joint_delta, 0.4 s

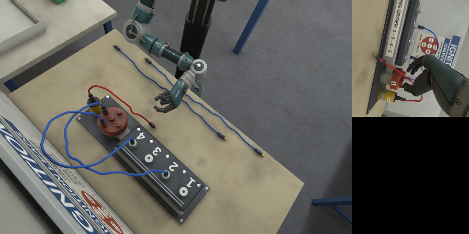R joints 33 17 -73 98 -36 -104 23, 518 -79 150, 28 -85 -45, 96 26 10, 31, tips 15 23 124, 23 70 125, 6 70 125, -10 40 66, -21 40 59. Torso joints 819. Base. Camera 932 0 930, -43 1 -90, -22 97 12

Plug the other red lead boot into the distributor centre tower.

R505424546320532584586501t500500500m500501500r500500500l500500499 B500500500
